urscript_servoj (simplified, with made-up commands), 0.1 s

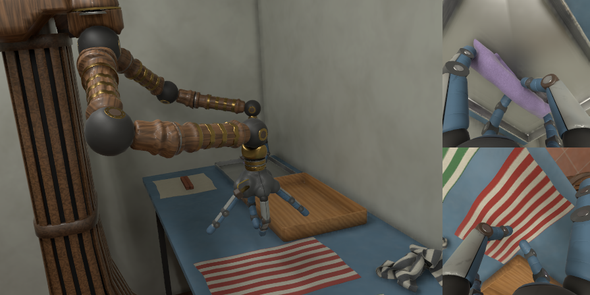R joints 95 69 -112 116 62 -81 -64, 462 -507 149, 0 0 -100, -1 100 0, 28, tips 0 -24 179, 146 0 158, 0 23 179, -146 0 157. L joints 49 55 -88 66 57 -78 22, 743 381 43, 0 0 -100, -100 -3 0, 34, tips 0 27 179, 116 0 177, 0 -26 179, -116 0 177. Torso joints 512. Base. Camera 98 -1669 725, 22 94 -26, 97 -25 -8
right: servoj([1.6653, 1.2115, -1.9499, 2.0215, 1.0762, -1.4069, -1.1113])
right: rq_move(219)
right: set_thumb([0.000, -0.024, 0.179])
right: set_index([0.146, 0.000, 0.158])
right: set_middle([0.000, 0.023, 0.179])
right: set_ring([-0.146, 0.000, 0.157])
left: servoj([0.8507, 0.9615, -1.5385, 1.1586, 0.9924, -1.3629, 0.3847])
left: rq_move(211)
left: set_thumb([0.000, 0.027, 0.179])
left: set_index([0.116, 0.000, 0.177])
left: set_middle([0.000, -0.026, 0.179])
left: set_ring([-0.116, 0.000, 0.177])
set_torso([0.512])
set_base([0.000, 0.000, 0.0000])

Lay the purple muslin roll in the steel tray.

right: set_thumb([0.000, -0.025, 0.179])
left: servoj([0.8250, 0.9630, -1.5273, 1.1182, 0.9945, -1.3475, 0.3694])
left: rq_move(230)
left: set_thumb([0.000, 0.016, 0.174])
left: set_index([0.116, 0.000, 0.176])
left: set_middle([0.000, -0.011, 0.172])
set_base([0.000, 0.000, 0.0001])
